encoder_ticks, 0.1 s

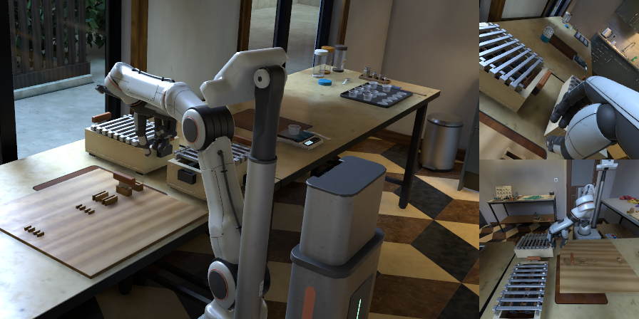R joints 19 20 75 -67 90 54, 617 -334 148, 0 -7 -100, -3 -100 7, 24, tips 22 44 177, 33 89 178, 9 90 178, -14 57 94, -30 55 84. Torso joints 237. Base. Camera -575 1061 867, 49 -79 -38, -83 -55 8
2260,2275,2900,1285,3069,2661,24,22,44,177,33,89,178,9,90,178,-14,57,94,-30,55,84,237,0,0,2048

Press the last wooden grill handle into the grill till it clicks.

2203,2279,2914,1267,3095,2702,24,22,44,177,33,89,178,9,90,178,-14,57,93,-30,55,84,237,0,0,2048
